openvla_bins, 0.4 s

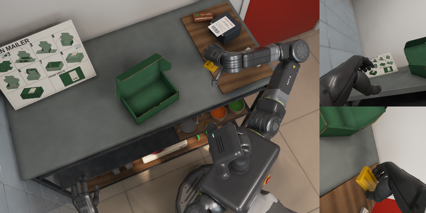R 248 -207 1377, 33 2 94, -78 -55 28, 49, tips 15 14 124, 21 78 125, 4 78 125, -12 72 121, -28 74 109. L -268 295 1197, -6 -59 80, 45 70 55, 60, tips 15 -10 125, 21 -84 125, 4 -84 125, -12 -85 121, -28 -87 109. Base. Camera 2191, -4 -41 -91

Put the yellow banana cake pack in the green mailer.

105 146 120 126 106 76 91 128 128 128 128 128 128 128 128 128 128 128 128 128 128 128 128 128 128 128 128 128 158 128 128 128 128 128 128 128 128 128 128 128 128 128 128 128 128 128 128
